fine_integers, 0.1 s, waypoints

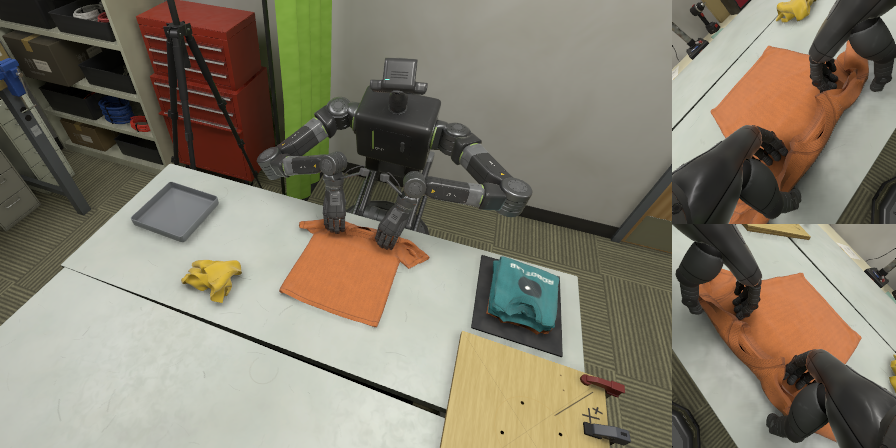R 472 -73 28, -23 -1 -97, 91 35 -22, 51, tips 15 14 124, 21 80 125, 4 80 125, -13 80 121, -27 82 109. L 474 99 28, -23 0 -97, -91 34 21, 50, tips 15 -14 124, 21 -80 125, 4 -80 125, -13 -80 122, -28 -82 109. Base. Camera 1369 230 1026, -64 -23 -73, -36 93 2
47166,-7263,2827,-16772,-24225,2033,5080,1516,1384,12404,2072,7959,12493,403,7968,12501,-1272,7955,12149,-2742,8207,10904,47354,9938,2822,16915,-24162,-1998,5030,1485,-1434,12392,2095,-7958,12506,398,-7970,12529,-1259,-7954,12200,-2800,-8219,10946,0,0,0

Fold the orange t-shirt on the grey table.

45720,-7131,2863,-16920,-24181,1895,5110,1528,1352,12415,2133,7998,12525,417,7893,12500,-1268,7960,12145,-2706,8190,10872,45862,9793,2804,16979,-24131,-1929,5127,1511,-1251,12421,2110,-8002,12497,397,-7924,12484,-1256,-7971,12202,-2790,-8225,10943,7,2,0
